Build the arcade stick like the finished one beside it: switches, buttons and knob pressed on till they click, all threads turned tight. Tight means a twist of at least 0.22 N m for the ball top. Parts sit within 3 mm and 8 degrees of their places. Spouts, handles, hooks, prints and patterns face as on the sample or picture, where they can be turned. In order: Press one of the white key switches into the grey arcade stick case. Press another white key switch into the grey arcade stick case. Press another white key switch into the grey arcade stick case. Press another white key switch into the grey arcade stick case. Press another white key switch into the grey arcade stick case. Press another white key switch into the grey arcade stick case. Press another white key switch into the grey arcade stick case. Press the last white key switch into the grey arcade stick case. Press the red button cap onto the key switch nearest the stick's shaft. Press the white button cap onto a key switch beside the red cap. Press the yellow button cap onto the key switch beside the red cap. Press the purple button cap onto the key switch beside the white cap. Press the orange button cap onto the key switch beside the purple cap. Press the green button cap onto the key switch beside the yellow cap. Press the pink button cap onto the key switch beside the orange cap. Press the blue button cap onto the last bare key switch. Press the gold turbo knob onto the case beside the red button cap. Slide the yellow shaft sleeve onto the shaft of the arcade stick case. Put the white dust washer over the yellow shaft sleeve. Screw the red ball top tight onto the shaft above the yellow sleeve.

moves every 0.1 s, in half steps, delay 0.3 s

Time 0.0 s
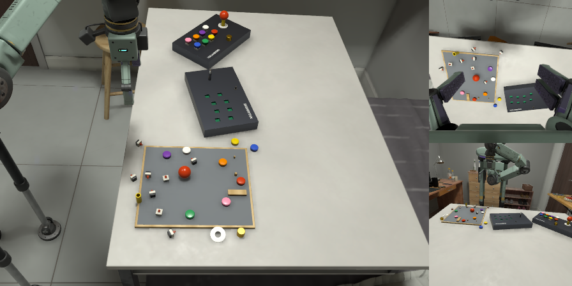C550 R463644410500600500488500599120e416613482

hold
R501504498
R506508492500498500460
R512516484500498500460
R518524474500496500460
R523532469500494500500
R528536465500494500460
R529538463500494500460
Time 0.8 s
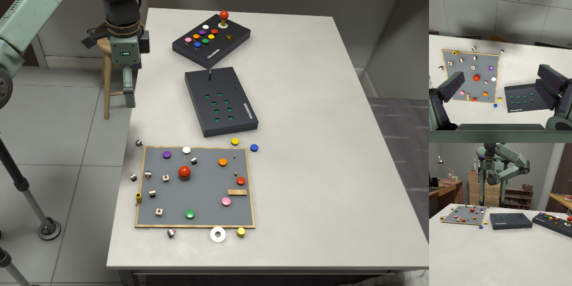C550 R464647408500600500487500599120e419613480

R527536464499494498460
R527536464499494498460
R527536464500494500460
R527538464500494500460
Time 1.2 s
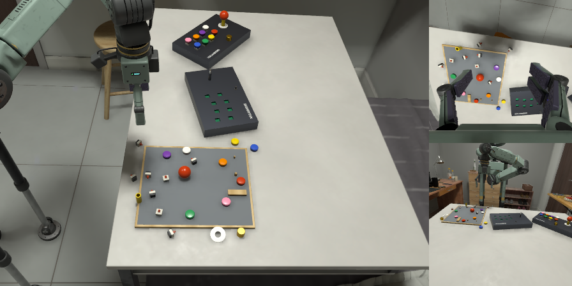C550 R470654401499600500483500598090e426613476

R527538464499494498460
R527536464498494499468
R527536464498494501500
R526536466500494500500
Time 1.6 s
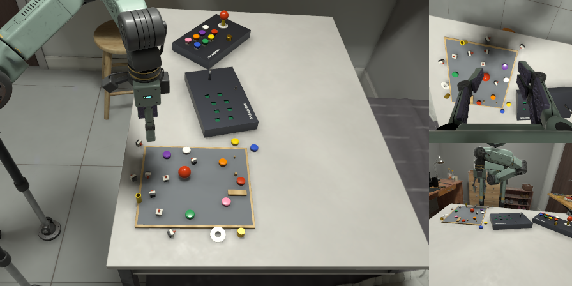C550 R476662393500600501478499598053e433615470

R526534466499494498500e526502472
R521526471499496498500
R514518482
R506510490
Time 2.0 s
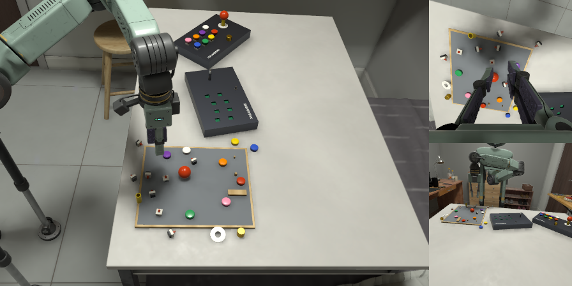C550 R481670386499600500474500597026e440617464

R503504497
hold
hold
hold
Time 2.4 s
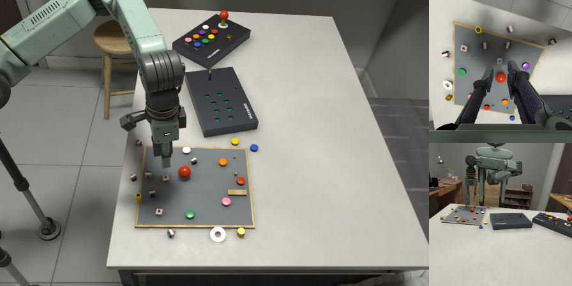C550 R484673382500600500473500596026e442617462

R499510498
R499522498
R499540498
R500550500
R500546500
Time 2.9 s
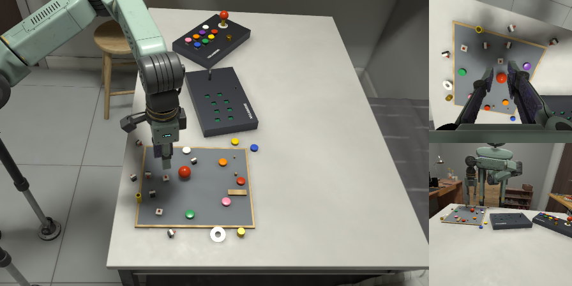C550 R484675382500600500473500596026e442618462

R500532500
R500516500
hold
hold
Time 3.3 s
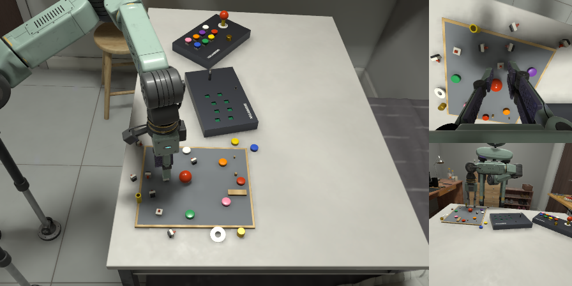C550 R484684382500600500473500596026e444622463

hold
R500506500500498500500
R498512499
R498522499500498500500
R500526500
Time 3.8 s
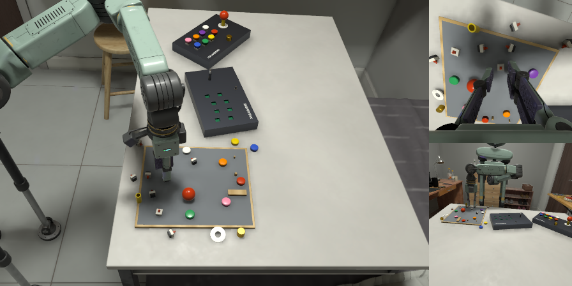C550 R484685382500600500472500596026e444623463

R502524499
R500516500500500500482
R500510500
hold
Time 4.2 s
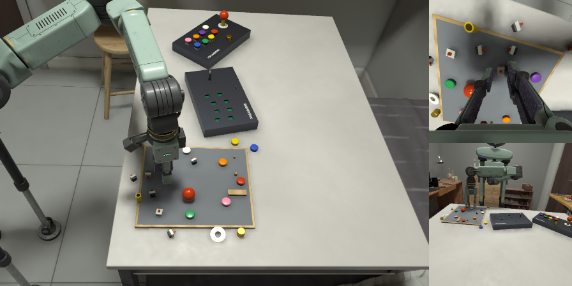C550 R484690382500600500472500596026e444625463

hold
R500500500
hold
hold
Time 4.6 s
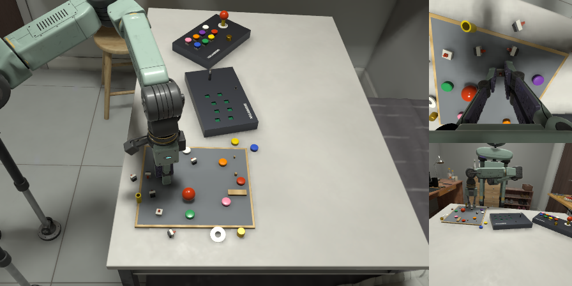C550 R484691382500600500472500596014e444625463

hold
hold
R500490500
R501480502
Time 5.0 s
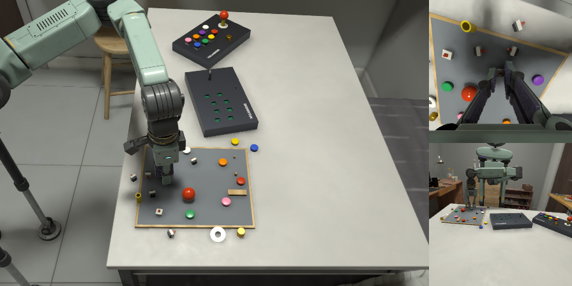C550 R484691382500600500472500596014e444625463

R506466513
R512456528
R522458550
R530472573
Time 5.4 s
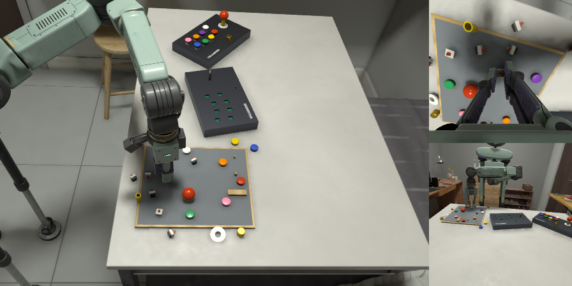C550 R484687383500600500472500596013e444624464

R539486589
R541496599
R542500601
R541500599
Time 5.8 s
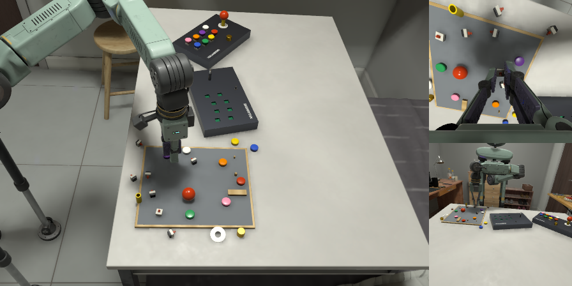C550 R490681396500600500472500596013e438623470

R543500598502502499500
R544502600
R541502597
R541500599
